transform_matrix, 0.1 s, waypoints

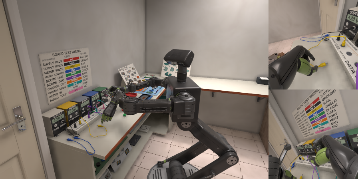R 555 -167 192, 49 82 -30, 86 -38 36, 12, tips 15 27 124, 15 66 126, 7 43 74, -10 40 66, -21 39 59. L 576 25 58, 39 -7 -92, -19 -98 -1, 10, tips 15 -29 124, 15 -65 126, 6 -44 74, -10 -40 66, -21 -39 60. Base. Camera 300 1118 665, 4 -95 -32, -100 -3 -2
right matrix: -0.179 0.856 0.485 0.555 0.430 -0.376 0.821 -0.167 0.885 0.355 -0.301 0.192; gripper: 0.012; thumb: 0.015 0.027 0.124; index: 0.015 0.066 0.126; middle: 0.007 0.043 0.074; ring: -0.010 0.040 0.066; little: -0.021 0.039 0.059
left matrix: 0.900 -0.188 0.394 0.576 -0.175 -0.982 -0.069 0.025 0.400 -0.007 -0.917 0.058; gripper: 0.010; thumb: 0.015 -0.029 0.124; index: 0.015 -0.065 0.126; middle: 0.006 -0.044 0.074; ring: -0.010 -0.040 0.066; little: -0.021 -0.039 0.060
base: 0.000 0.000 0.000

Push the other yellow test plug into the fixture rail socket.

right matrix: -0.184 0.858 0.479 0.555 0.430 -0.368 0.824 -0.168 0.884 0.358 -0.301 0.192; gripper: 0.013; ring: -0.010 0.041 0.065
left matrix: 0.900 -0.188 0.393 0.590 -0.175 -0.982 -0.069 0.021 0.399 -0.007 -0.917 0.048; index: 0.015 -0.065 0.125; middle: 0.006 -0.044 0.073
